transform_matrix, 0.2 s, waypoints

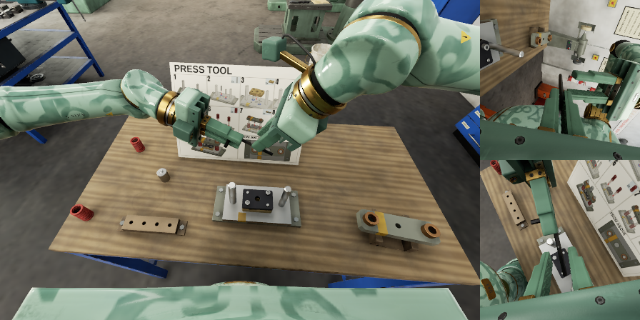R 371 -42 279, 18 47 -87, 94 -35 1, 24. L 383 9 264, -34 -90 -26, -9 -24 97, 5. Base. Head 0 54. Camera 124 0 553, 59 0 -81, 0 -100 0
right matrix: 0.299 0.936 0.184 0.371 0.813 -0.351 0.465 -0.042 0.500 0.011 -0.866 0.279; gripper: 0.024
left matrix: 0.936 -0.095 -0.340 0.383 -0.353 -0.239 -0.905 0.009 0.005 0.966 -0.257 0.264; gripper: 0.005
base: 0.000 0.000 0.000
head: 0.001 0.942

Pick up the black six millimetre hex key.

right matrix: 0.321 0.927 0.196 0.371 0.804 -0.376 0.460 -0.070 0.500 0.010 -0.866 0.295
left matrix: 0.935 -0.120 -0.333 0.382 -0.353 -0.255 -0.900 0.006 0.023 0.959 -0.281 0.262; gripper: 0.000
